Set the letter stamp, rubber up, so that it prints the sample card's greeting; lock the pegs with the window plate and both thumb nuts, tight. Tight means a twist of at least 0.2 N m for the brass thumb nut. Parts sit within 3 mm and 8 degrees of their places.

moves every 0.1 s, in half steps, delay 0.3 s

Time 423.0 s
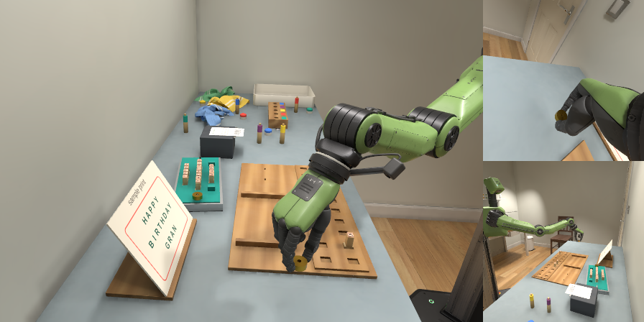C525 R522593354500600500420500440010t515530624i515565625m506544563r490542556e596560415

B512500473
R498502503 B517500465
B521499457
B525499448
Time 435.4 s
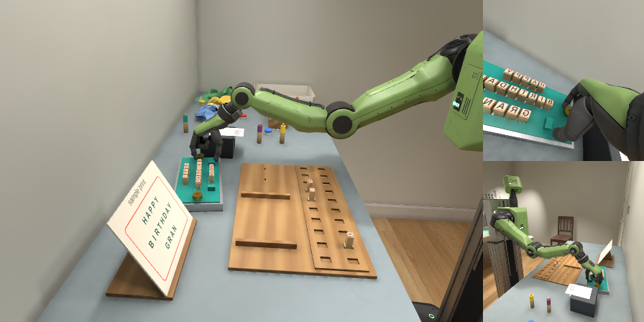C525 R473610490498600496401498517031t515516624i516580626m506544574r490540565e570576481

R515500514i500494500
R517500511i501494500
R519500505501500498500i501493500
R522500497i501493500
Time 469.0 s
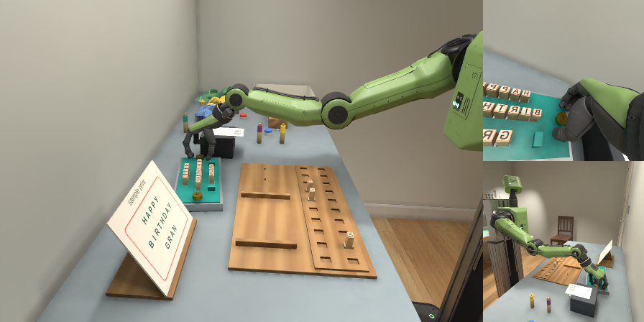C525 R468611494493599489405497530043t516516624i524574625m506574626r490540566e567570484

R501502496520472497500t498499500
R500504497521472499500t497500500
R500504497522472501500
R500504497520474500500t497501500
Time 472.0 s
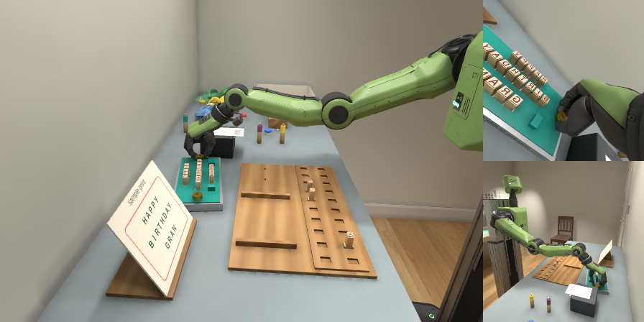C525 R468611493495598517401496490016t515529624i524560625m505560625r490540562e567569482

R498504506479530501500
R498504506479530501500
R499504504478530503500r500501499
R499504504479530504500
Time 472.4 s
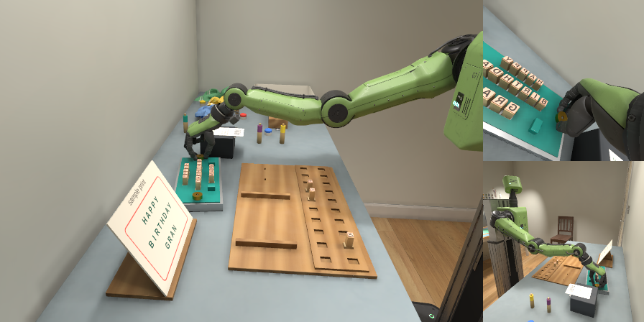C525 R468611493497600508400496502016t512529624i524559625m504560625r490541558e566568483

R500504503481528505500
R499504502488518503500t507534487m501484493r500501499
R499504502494508501500
hold
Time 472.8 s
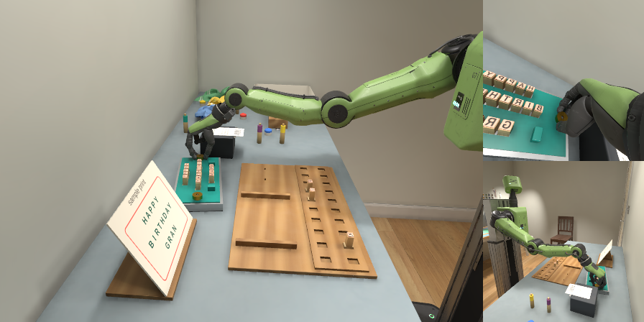C525 R468611494495600494403496523016t512529624i524559625m504560625r490542557e567569484

R498504499
hold
hold
Rt508534486i497483493
hold
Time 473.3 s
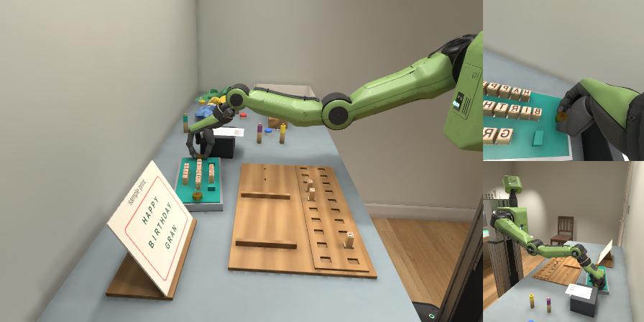C525 R468611494493599489405497531016t513529624i525559625m505560625r490543556e567570484

hold
Rt504518495i497492497m500492497
Rt499500500i499500500m500499500
Rt500499500i499502500m500501500
Rt500498500i500503500m500503500
Rt500497500i500504500m500504500
Rt501494500i500509500m500508500r500499502
Rt502489500i500512500m500511500r500498506
Rt503489500i499509500m501508500r500497507
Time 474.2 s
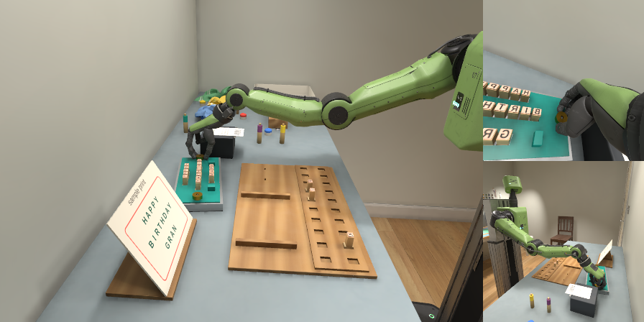C525 R468611494493599489405497531021t512526624i525562625m505563625r490543556e567570484

Rt503491500r500499506
Rr500500504
Rt502497500r500500503
hold
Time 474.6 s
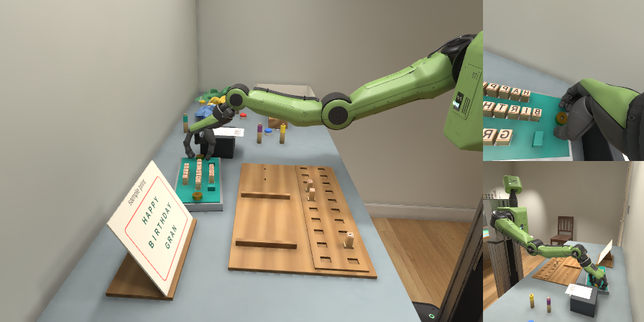C525 R468611494493599489405497531041t514518624i524574626m506573625r490540562e567570484

Rt501499500
hold
Rt501500501
R500502497503494500500
R500502497512484497500t501501501
R500502497518476496500t500501500
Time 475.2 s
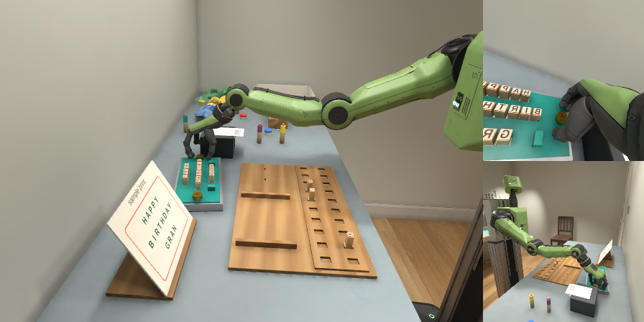C525 R468611494493599489405497531043t516516624i524574626m506574625r490540566e567570484

R498502499521472496500t499501500
R498502499520472497500t498501500
R500502497521472499500t497501500
R501504496520472500500
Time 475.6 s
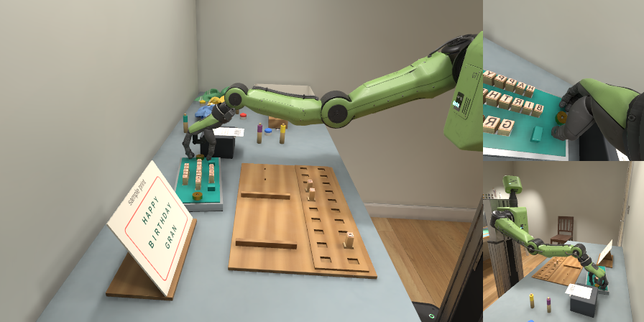C525 R468611494496600497402497518042t517517625i524574626m506574625r490540566e567569484

R501504496522472501500
R501504498517478501500t498500500
R500504500t498500500
hold
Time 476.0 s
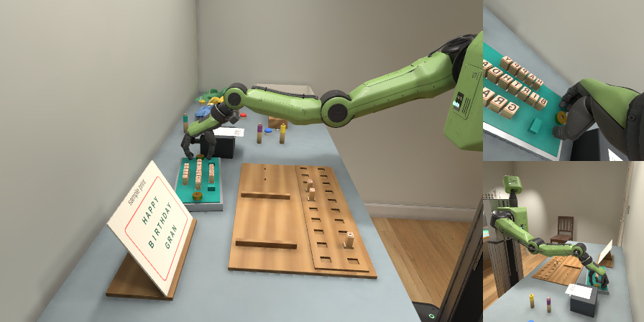C525 R468611493496599512400497497040t516519625i524574626m506574625r490540566e566568483

hold
Rt500505500i500495500m500495500
hold
Rt500505500i500494500m500495500
Rt501500500i500494500m500495500
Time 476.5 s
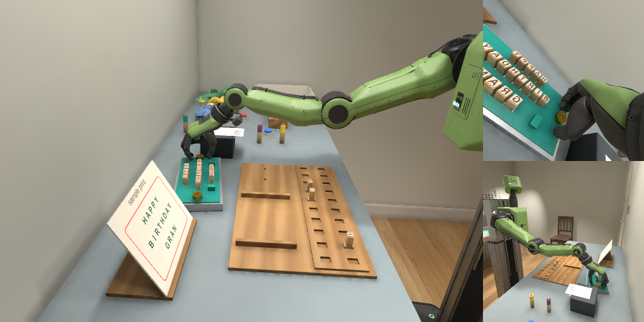C525 R468611494495598517401497490040t515519624i524574626m506573625r490540566e566569482

Ri500494500m500495500
Ri500494500m500495500
R500504500500500500500i500494500m500495500
Ri500493500m500495500
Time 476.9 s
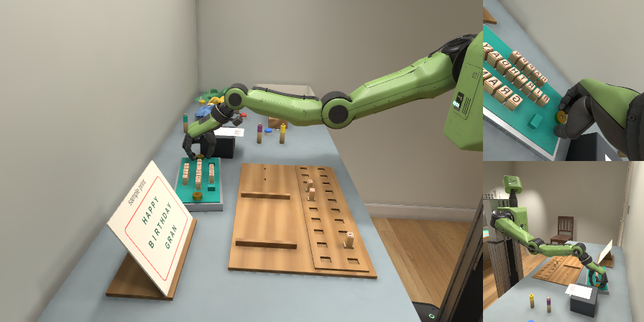C525 R468611494495598517401497490031t515521625i524567626m506566626r490540566e566569482

Rt500501500i500493500m500494500
Rt500507499i499495498m500497498
Rt501519496i498490496m500492496r500500498
Rt502529491i497485494m499487493r500500497
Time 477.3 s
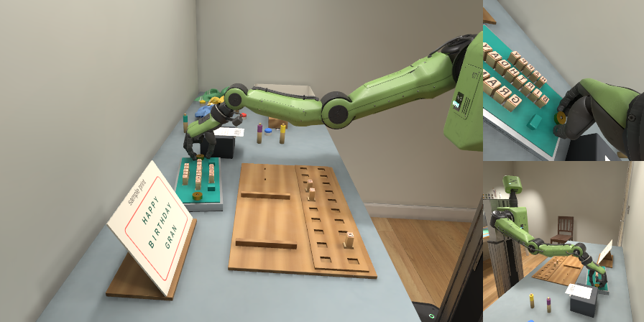C525 R468611494494598517401496490026t515521625i524561626m506561626r490540566e566569482

Rt503530489i497484493m499485492r500500497
Rt503531489i497481493m499484492r500500497
Rt503530489r500500497
Rr500500497
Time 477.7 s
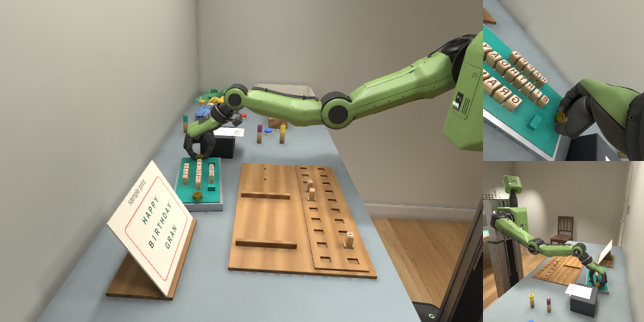C525 R468611494494598517401496490018t515527624i524560626m505559625r490540563e566569482

R502504501496506499500r500500497
R500504503488516499500
R502504504481524498500m502486493r500501498
R501504506481526498500
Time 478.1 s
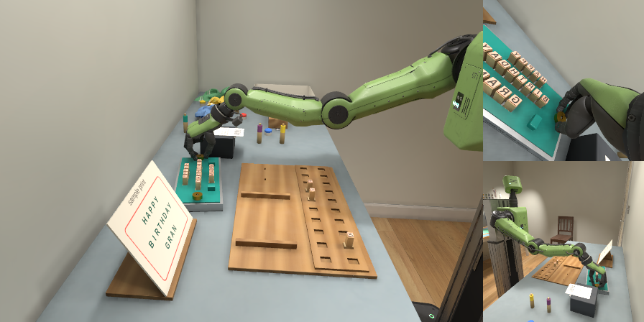C525 R468611494494598517401496490016t514527624i525559626m503557624r490540560e566569482

R502504504480526500500
R502506501482526501500t504530488r500501499
R502506501480526503500
R502506501480526503500
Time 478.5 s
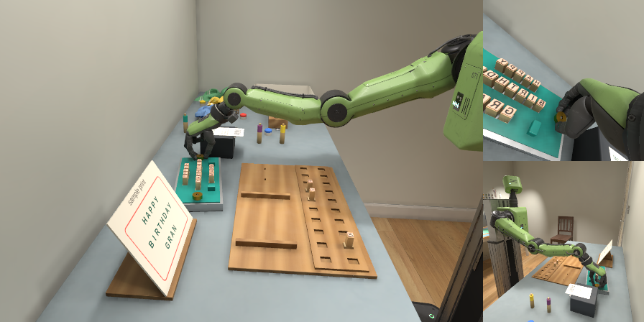C525 R468611494497600506400496506017t514527624i525558626m507559625r490541557e566568483

R503506500483522502500t508530489r500501499
hold
hold
hold
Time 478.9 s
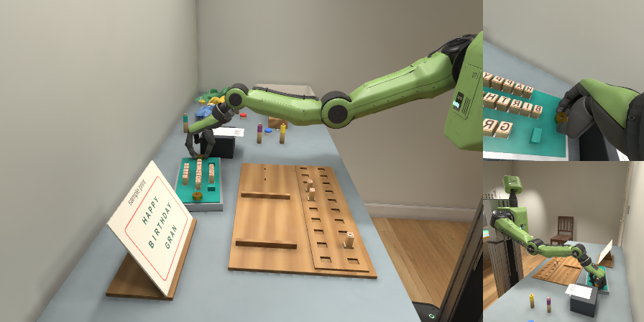C525 R468611494494600493403496525016t511527623i525557626m507559625r490542556e567569484

Rt511530488i495483492m498483492
hold
hold
hold
Rt505516496i499490497m499492497
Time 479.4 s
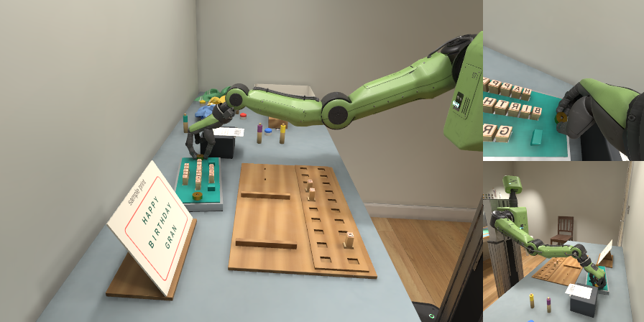C525 R468611494494599492404496527016t512527623i525558626m507559625r490543556e567570484

Rt499500500i500499500m500499500
Rt499499500i500501500m500501500
Rt500498500i499502500m501502500
Rt500497500i499503500m500503500
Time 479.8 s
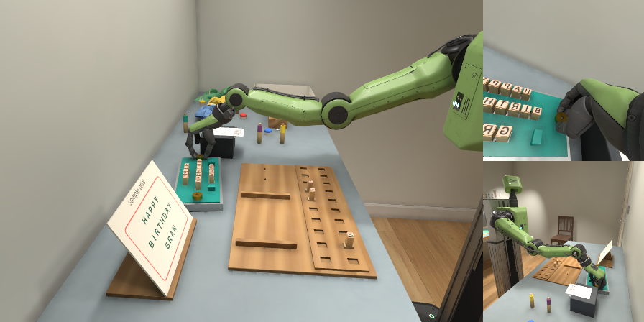C525 R468611494494599492404496527017t513527624i524559626m506559625r490543556e567570484

Rt501493500i500511499m500510500r500499502
Rt502488501i500516499m500515500r500499505
Rt503488500i500511499m500514499r500499505
Rt503490501i500504500m500505500r500499506
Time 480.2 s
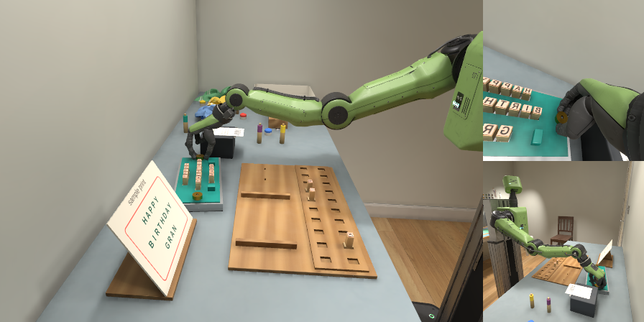C525 R468611494494599491404496527022t512525624i523562626m507562625r490543556e567570484

Ri500499500m500499500r500499505
Rr500499504
Rt502497500
Rt502498500
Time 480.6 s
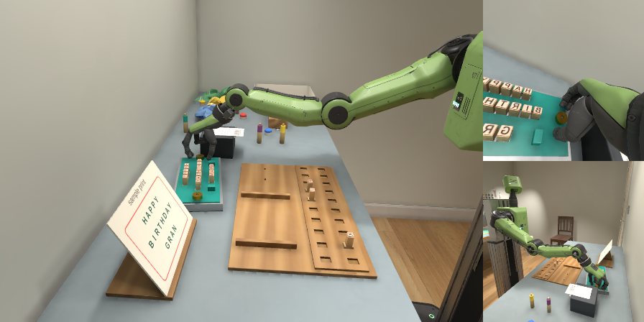C525 R468611494494599491404497527046t515515624i523575625m507577625r490541562e567570484

hold
R498504499t501499500
Rt501500500
hold
Rt501501501
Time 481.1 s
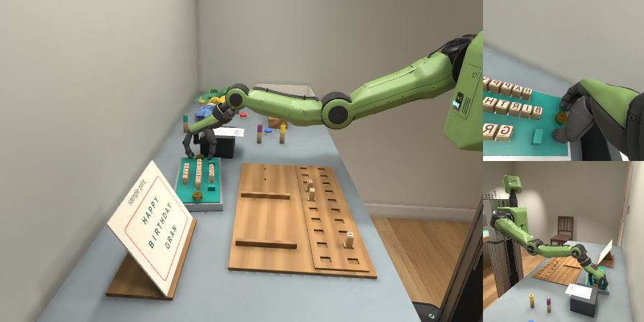C525 R468611494494599491404497527046t515514624i523574625m507575625r490540566e567570484

Rt501502501
Rt501503501
hold
R498504499502498501500t501503500
R498504499508488499500
R498504499515478497500t500504499
R497502498520474497500
R497502498518474499500
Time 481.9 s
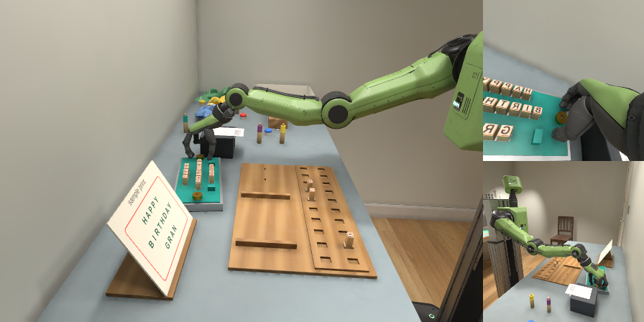C525 R468611494494600492404497527045t516514625i523574625m507575625r490540566e567569484

R500502497518474499500t498502500
R500502497520474500500t498501500
R500504497519474502500t498500500
R500504497516478502500t498499500
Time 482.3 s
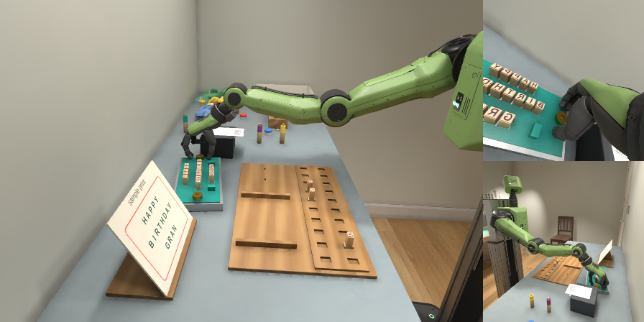C525 R468611494497600503401497510042t517518624i523574625m507575625r490540566e566568483

hold
R500504500503496500500t498498500
hold
Rt498497500
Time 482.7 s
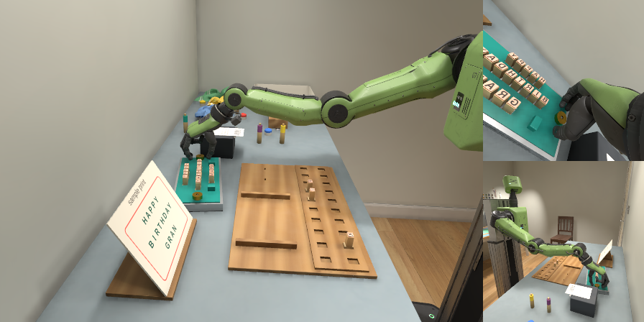C525 R468611494495599516400497491041t516519624i523574625m507575625r490540566e566569482

Rt500501500i500499500
Rt501509499i500496499m500497499r500500499
Rt502518497i499492499m499492498r500500497
Rt503528493i499487498m499487497
Rt503527491i499486497m499487496r500500497
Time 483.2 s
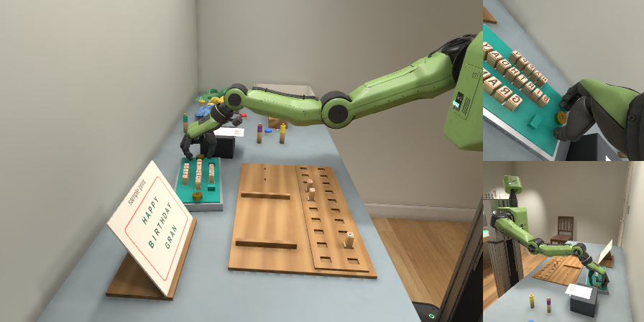C525 R468611494495598517401497489042t514518624i523574625m507575625r490540566e566569482

Rt503526491i499487497m500489497r500500497
R494500501497504500500t503525491i499488497m500491498
R494500501490514500500t504527490i499487497m500491498r500500497
R496500502483522499500m500491497
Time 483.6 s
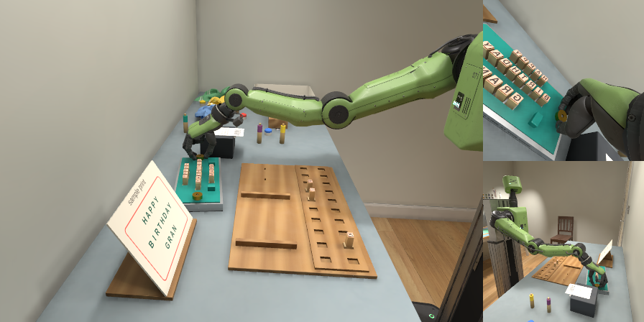C525 R469612494495598517401497490019t515531622i523565624m506564622r490540562e567569482

R496502502480526500500t505528489r500501497
R496502502480526503500
R496502502480526503500
R496502502480526503500t508528489i498490496r500501499
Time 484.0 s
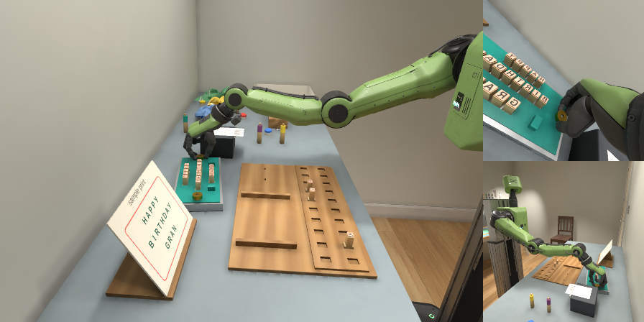C525 R469611494497599511400497498018t513530623i524563624m506562623r490540559e566568483

R496502502479528504500
R497502500482524504500
R496502499490514503500t511528488r499501499
hold
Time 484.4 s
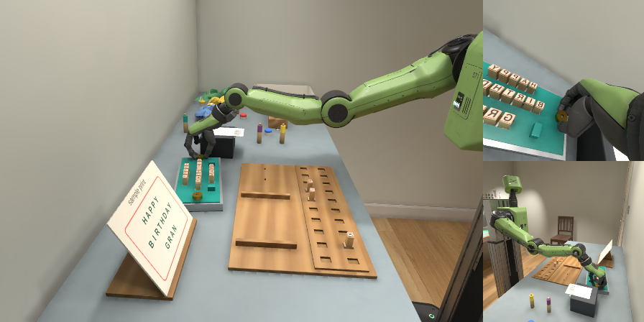C525 R468612494497600498401497517017t511530623i524562624m506562623r490542557e567569484

hold
hold
hold
hold
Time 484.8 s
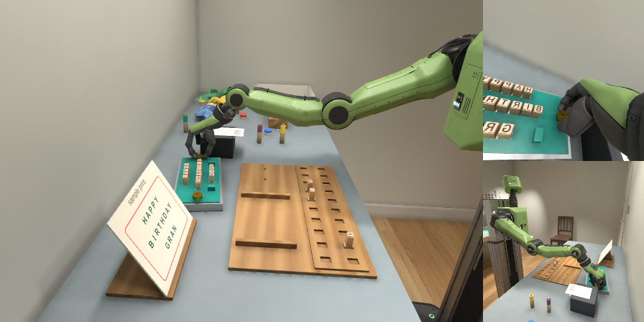C525 R469612494494599491404497527017t512531623i524562624m506563623r489543555e567570484

Rt510527489i498489496m499490496
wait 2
Rt505517494i498494498m500494498
Rt500503499i500499500m500499500
Rt499499500i500501500m500501500
Rt500498500i500503500m500503500
Rt500498500i500504500m500504500
Rt501494500i500507501m500507501r500499502
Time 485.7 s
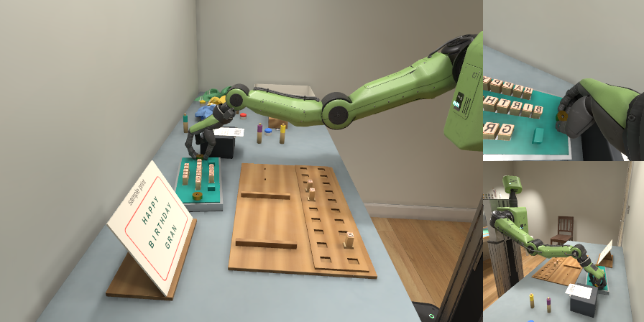C525 R468612494494599491404497527019t514529623i524562624m505563623r489543555e567570484

Rt501491501i500507501m501507502r500499505
Rt502491502i500506501r501497506
Rt502492501i500504500m501503501r501498506
Rt501493501i500502500r500499505
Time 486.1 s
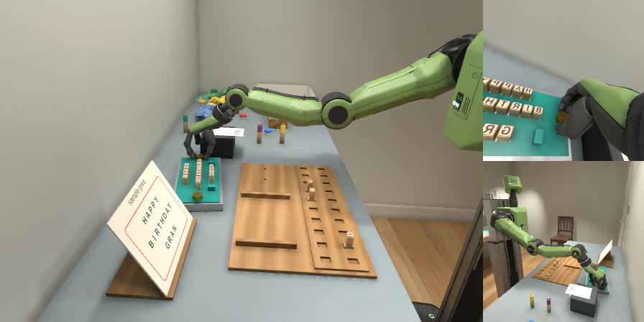C525 R468612494494599491404497528029t514525623i524568625m505569624r489542557e567570484

Rt501494501i500501500r500500504
Rm500501500
hold
Rt501497500
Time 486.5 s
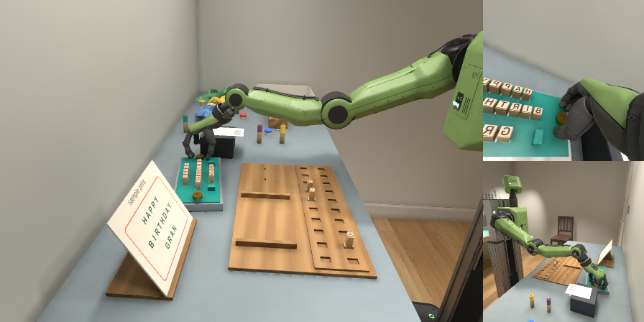C525 R468611494494599491404497528040t515519624i524573625m507573625r490540564e567570484

hold
R500504500503496500500t500498500
R500502500510486497500
R500502497515478497500t499499500
R500502497518476499500
R500502497518474499500t498500500
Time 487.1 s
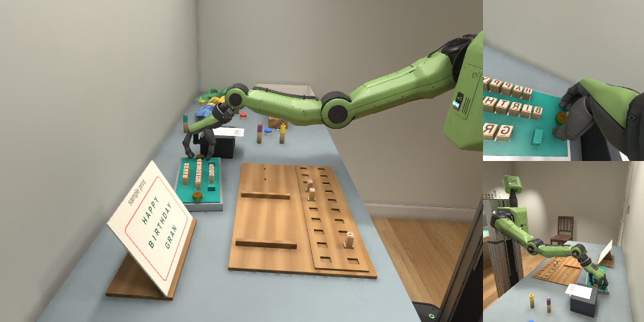C525 R468611494495600493403497525041t517518624i524574625m507574625r490540566e567569484

R500502497520474497500t498501500
R500504497518474499500
R500504497519474502500t498501500
R501504498517478501500t498501500
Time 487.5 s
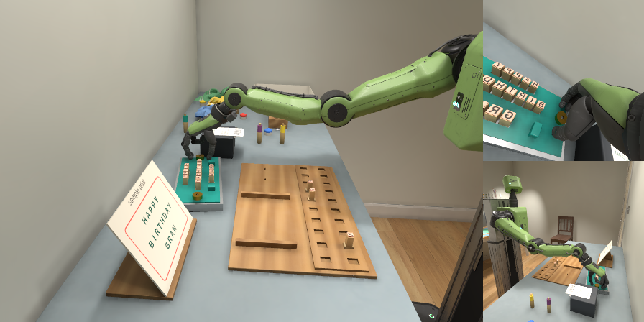C525 R468611494497600505400497507042t516517624i524574625m507574625r490540566e566568483

R500504500510488500500t498502500
hold
hold
Rt500505500i500496500m500495500
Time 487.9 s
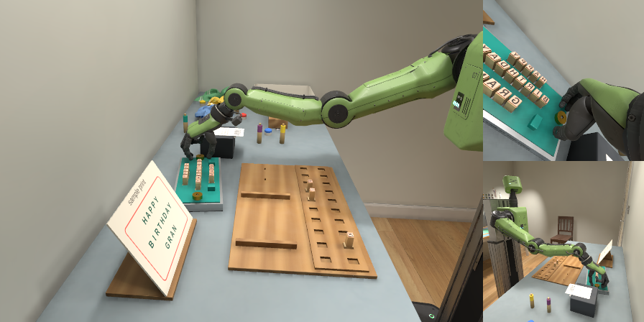C525 R468611494495598517401497490040t515519624i524574625m507574625r490540566e566569482

Rt501505500
Rt501505500i500501500m500495500
Rt501500500i500502500m500495500
Rm500495500
Rm500495500
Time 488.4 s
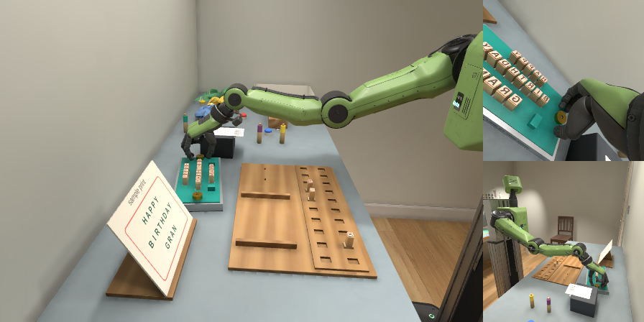C525 R468611494495598517401497490035t514520625i524571625m507570625r490540566e566569482

Rm500495500
Rm500495500
Rm500495500
Rt501509499i499497500m500497499
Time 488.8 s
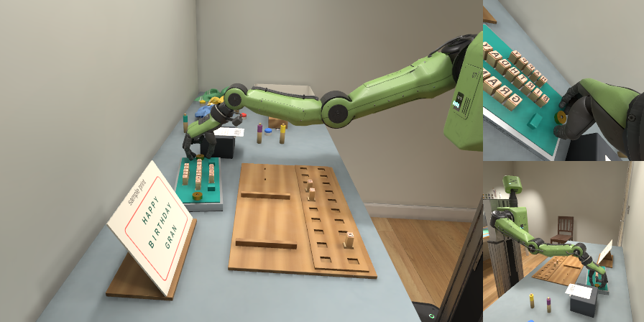C525 R468611494495598517401497490033t514520624i524573625m507564625r490540566e566569482

Rr500500498
Rr500501498
R500502500497504500500t501507498i500496499m499495498r500501498
R502502501490514500500t501508498i500495499m499494498r500500498
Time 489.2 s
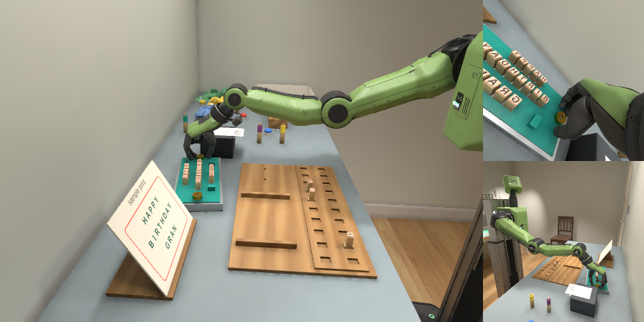C525 R468611494495598517401497489030t514522624i523571625m507561626r490540566e566568482

R500502503483522499500t501508498r500500498
R499502502480526500500t502508499i500497500m500493498
R499502502480526500500t503510498i500498500m500492497
R499502502480526503500t503511498i500497500m500491497r500500499
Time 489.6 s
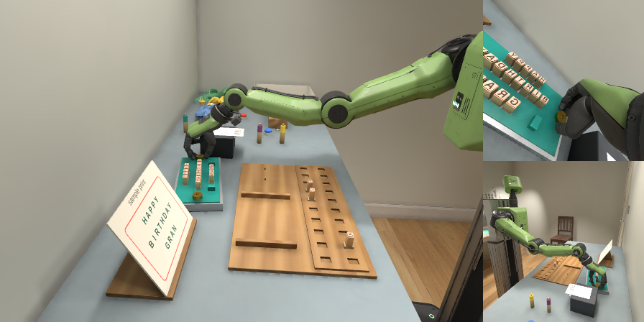C525 R468611494496599513400497496022t514527623i523566624m506561625r490541563e566569482

R500502500482526504500t504513497i500497499m500490496
R498502499481526505500t504515497i500496499m500490496
R498504499482522504500t505516496m499488495r500501499
Rt507518495i499496499
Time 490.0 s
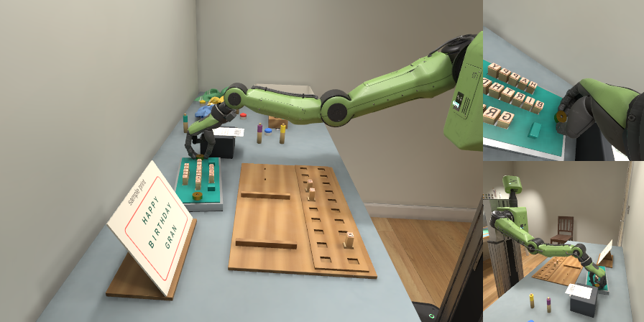C525 R468611494496600500401497515019t512528624i523563624m506560626r490541561e566568483

R498504496497504500500t508519495m499487495r500501499
Rt508520494i499496499r500500499
Rt508522493m499486494
hold
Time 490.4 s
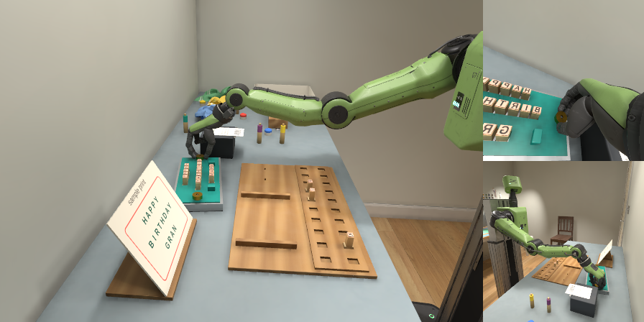C525 R468611494494599491404496527018t511528624i523562624m506560625r490542560e567570484

Rt509524492i499494498r500500499
R498504496t509525492m499485493
hold
Rt509527491i499493498m500484493r500501499
Rt509528490
Rt506517495i499495499m500490496
Rt500503499i500499499m499498499r500499501
Rt499499500i500501500m499501500
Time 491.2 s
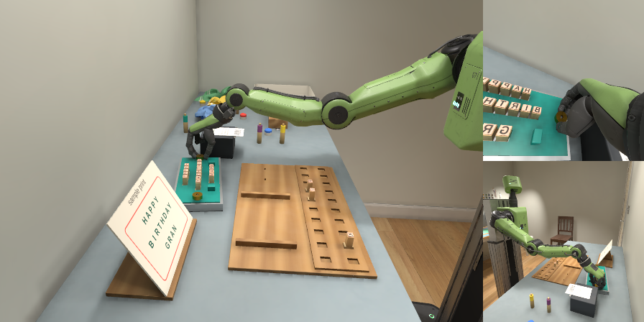C525 R468611494494599491404496528018t513528624i523562624m506559625r490542558e567570484

Rt500498500i500503500m499503500
Rt501497500i500504500m499504500
Rt502494500i500507500m499509500r500500501
Rt503491501i500509501m500515500r500499504
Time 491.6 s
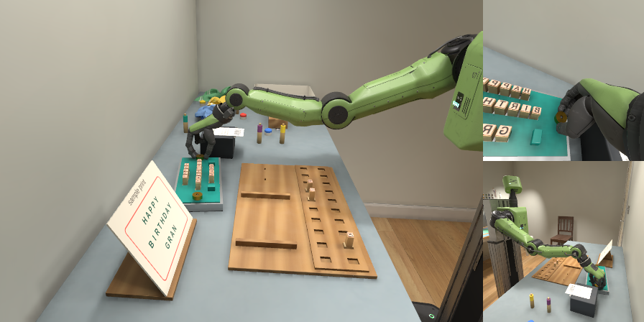C525 R468611494494599491404496528020t511526624i523562624m506560625r490542559e567570484

Rt504491501i500506501m501515500r500499505
Rt504492501i501503501m501507500r500499505
Rt503494500i501501500m501499500
Rt502495500
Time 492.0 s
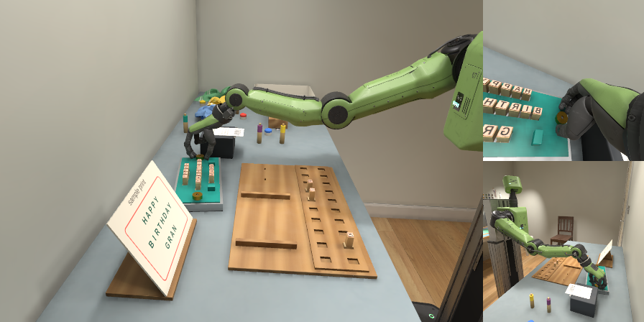C525 R468611494494599491404497528033t512522624i523570625m505570625r490541561e567570484

Ri500501500r500500501
Rt501497500m500499500
Rt501498501
hold
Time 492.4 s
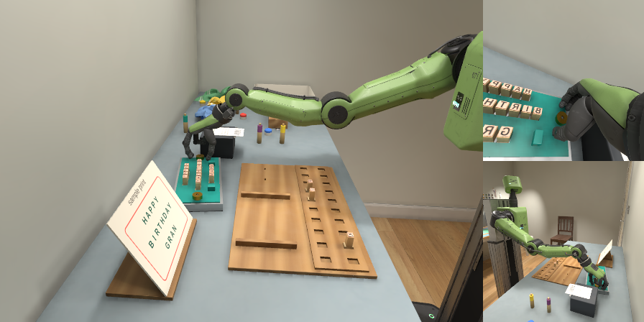C525 R468611494494599491404497528042t516517624i524573625m506575625r490540565e567570484

R501502498503496500500
R501502498510486497500t500499500
R498502499517478498500
R498502499520474497500
R500502497520474497500t498499500
R500502497520474497500
